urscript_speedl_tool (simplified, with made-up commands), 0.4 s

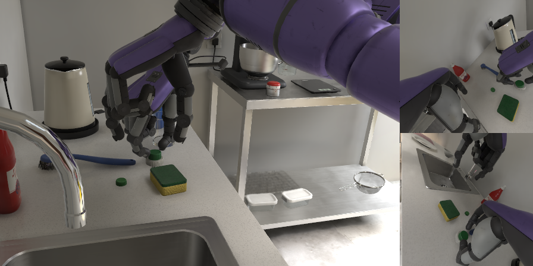R -108 459 981, -2 100 -3, -58 -4 -81, 23, tips 29 47 196, 29 117 198, 11 76 120, -17 73 104, -39 71 94. L -96 300 744, 2 100 -1, 100 -2 -3, 67, tips 27 -15 218, 26 -141 219, 11 -76 130, -17 -70 116, -37 -68 105. Camera 491, 2 38 93, 100 -4 0

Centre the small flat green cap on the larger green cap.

right: speedl(in_tool([-0.025, -0.054, -0.190, 0.01, -0.02, 0.18]), a=5)
right: rq_move(220)
right: set_thumb([0.000, 0.000, 0.000])
right: set_index([0.000, 0.000, 0.000])
right: set_middle([0.000, -0.001, 0.012])
right: set_ring([0.001, -0.003, 0.017])
right: set_little([0.001, -0.001, 0.012])
left: speedl(in_tool([0.102, -0.083, 0.112, 0.02, 0.01, 0.61]), a=5)
left: rq_move(192)
left: set_thumb([0.000, -0.035, -0.001])
left: set_index([0.004, 0.041, -0.044])
left: set_middle([0.000, 0.000, 0.000])
left: set_ring([0.000, 0.000, 0.000])
left: set_little([0.000, 0.000, 0.000])
